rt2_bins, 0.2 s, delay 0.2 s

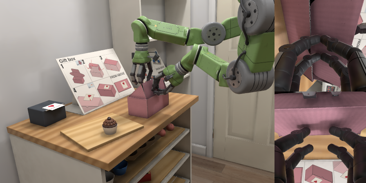R 557 24 138, 6 1 -100, -2 100 0, 31, tips 18 -24 146, 18 23 146, -18 22 145, -18 -22 146. L 473 30 111, 77 1 -63, 63 2 77, 0, tips 19 6 146, 18 -6 146, -18 -5 146, -18 7 146. Base. Camera -92 948 414, 57 -77 -28, -81 -58 -6

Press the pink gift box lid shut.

0 127 128 124 128 126 128 185 128 121 130 128 136 130 128 137 131 128 119 130 120 135 130 125 144 132 255 128 134 130 128 120 130 128 121 131 128 135 131 128 128 128
